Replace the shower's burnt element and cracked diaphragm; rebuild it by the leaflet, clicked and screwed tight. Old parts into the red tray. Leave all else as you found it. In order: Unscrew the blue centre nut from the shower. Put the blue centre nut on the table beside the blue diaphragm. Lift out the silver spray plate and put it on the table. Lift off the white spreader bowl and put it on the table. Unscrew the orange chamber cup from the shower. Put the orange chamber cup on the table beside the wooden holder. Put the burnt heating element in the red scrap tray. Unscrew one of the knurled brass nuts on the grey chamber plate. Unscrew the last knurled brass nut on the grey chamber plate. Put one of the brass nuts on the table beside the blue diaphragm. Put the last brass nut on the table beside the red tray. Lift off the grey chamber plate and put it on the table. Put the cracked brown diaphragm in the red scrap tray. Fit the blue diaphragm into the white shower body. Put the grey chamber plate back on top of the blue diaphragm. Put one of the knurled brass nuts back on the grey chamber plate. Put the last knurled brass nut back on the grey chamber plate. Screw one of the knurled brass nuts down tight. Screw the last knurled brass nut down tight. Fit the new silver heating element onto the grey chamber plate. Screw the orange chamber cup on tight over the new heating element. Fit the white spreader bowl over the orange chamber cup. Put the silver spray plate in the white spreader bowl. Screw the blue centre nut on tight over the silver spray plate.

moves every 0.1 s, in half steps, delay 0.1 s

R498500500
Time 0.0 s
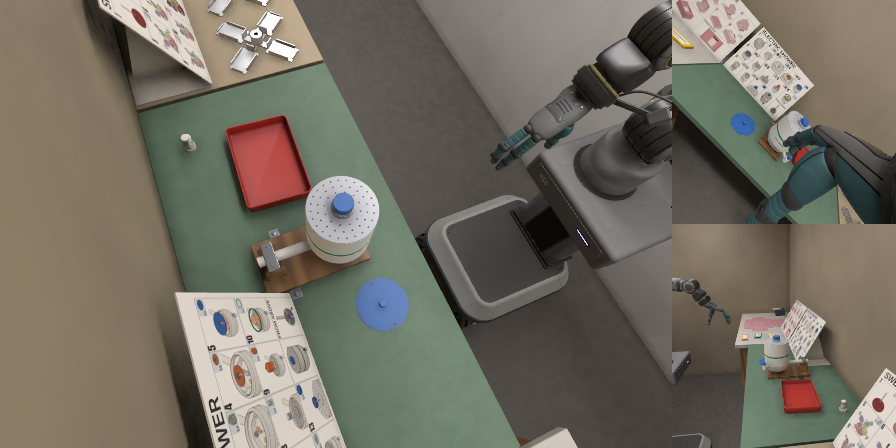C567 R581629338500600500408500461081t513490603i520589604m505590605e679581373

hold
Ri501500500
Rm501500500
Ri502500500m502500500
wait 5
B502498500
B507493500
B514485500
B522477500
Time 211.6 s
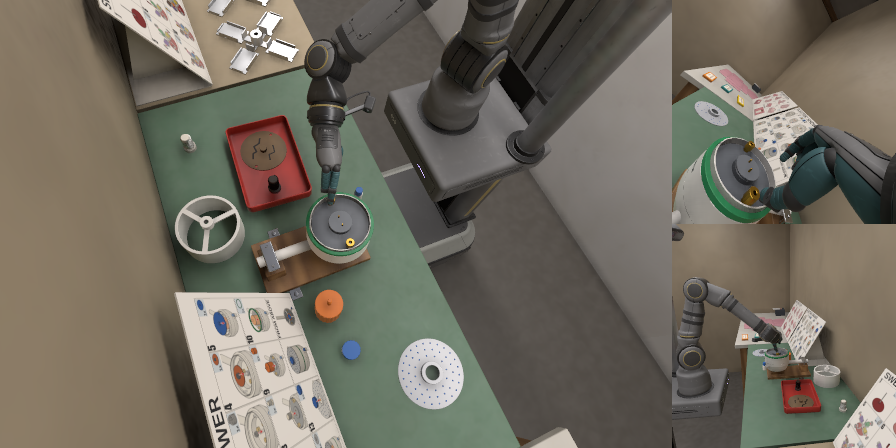C567 R504656333503589455501455411025t513513604i513566605m505537562e561580396

R501568510496488501500
R502554502
R502530502
hold
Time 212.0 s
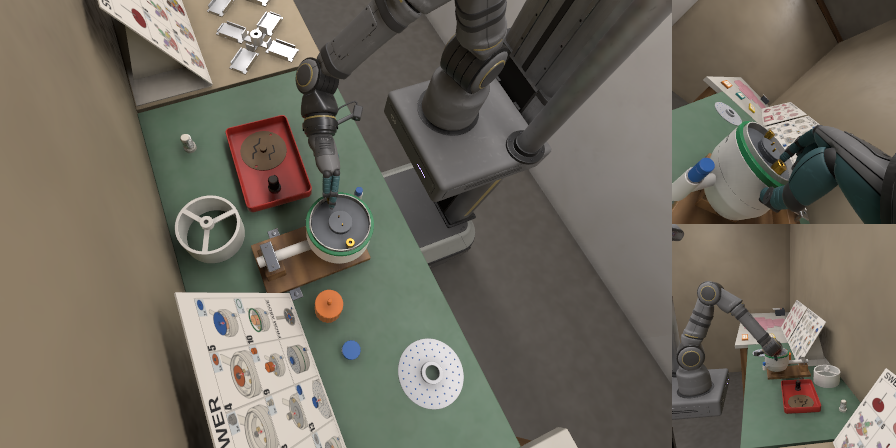C567 R504667334505588452509452413025t513513604i513566605m505537562e551584390

hold
hold
hold
hold
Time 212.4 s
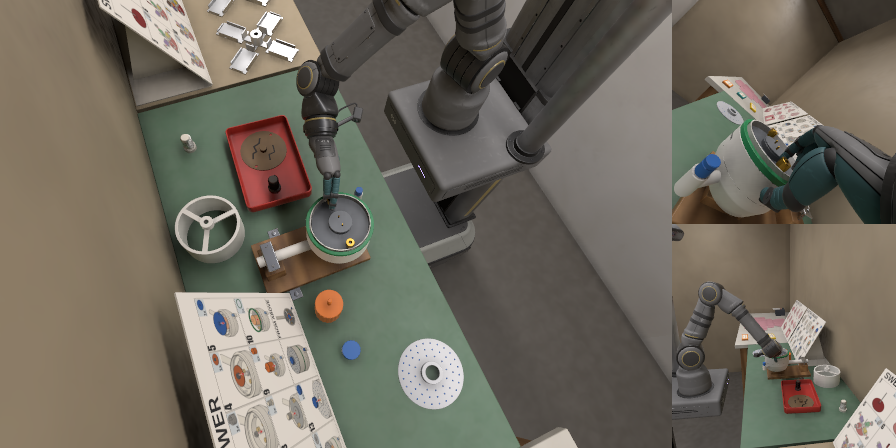C567 R504668335505588452509452413025t513513604i513566605m505537562e551585390

hold
hold
hold
R498500500
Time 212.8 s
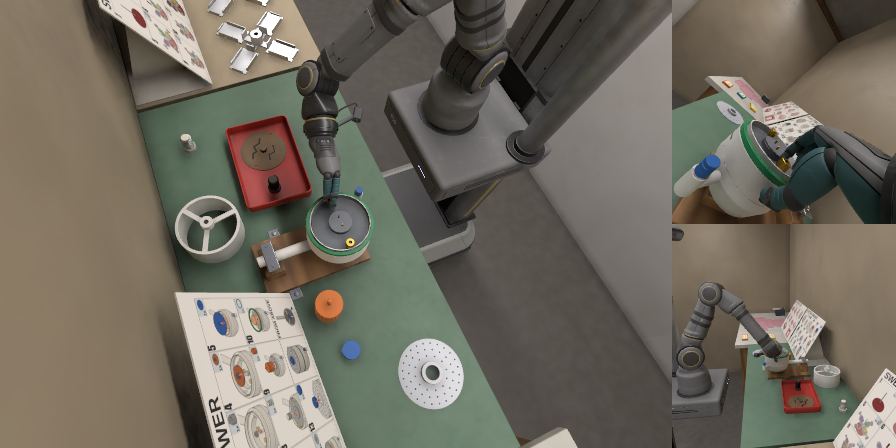C567 R504668335505588452509452413025t513513604i513566605m505537562e551585390

hold
hold
hold
hold
hold
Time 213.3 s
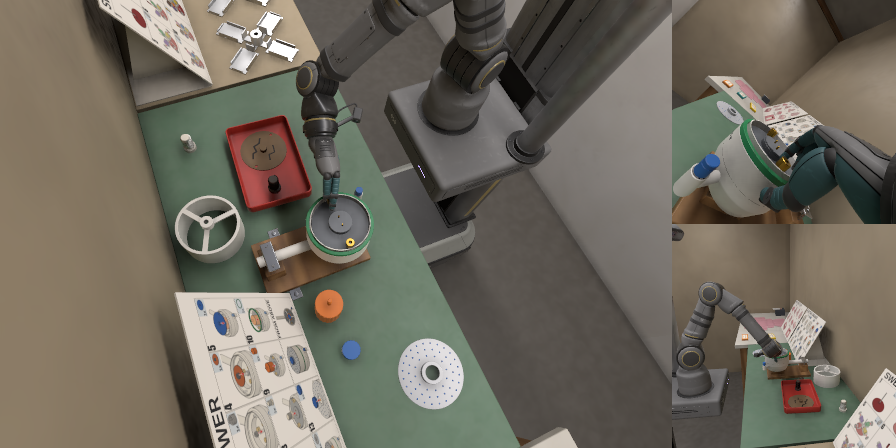C567 R504668334505588452509452413025t513513604i513566605m505537562e551585389

hold
hold
hold
hold
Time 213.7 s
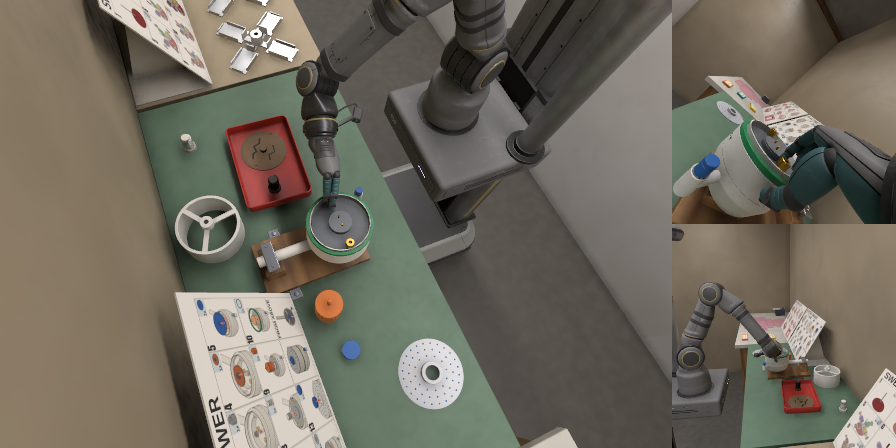C567 R504668334505588452509452413025t513513604i513566605m505537562e551585389

hold
hold
hold
hold
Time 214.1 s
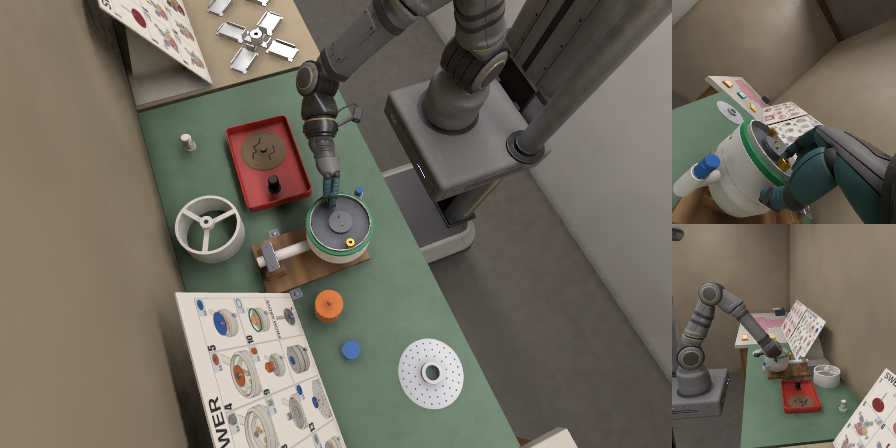C567 R504668334505588452509452413025t513513604i513566605m505537562e551585389

hold
hold
hold
hold
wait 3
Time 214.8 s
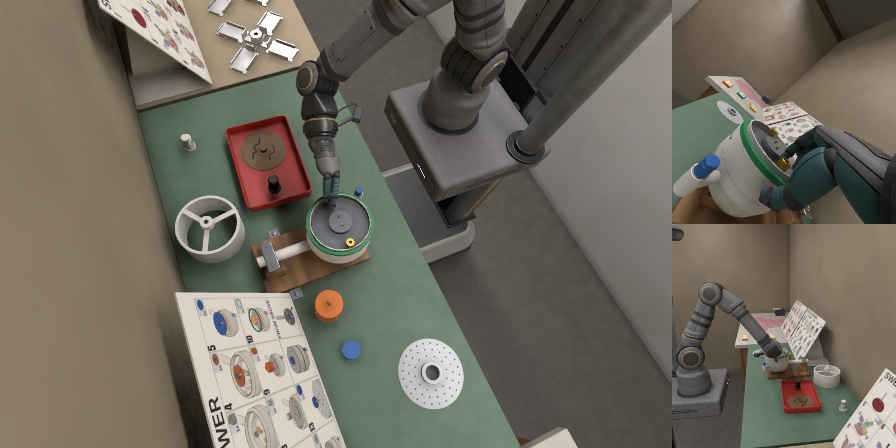C567 R504668334505588452509452413025t513513604i513566605m505537562e551585389

hold
hold
R498498502
R489498507
